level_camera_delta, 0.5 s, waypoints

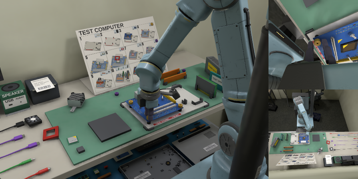R 45 570 783, 0 100 0, -32 0 95, 22. Base. Camera 625, -1 50 86, 100 2 0

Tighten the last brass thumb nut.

R508500509500374500500 B500500500
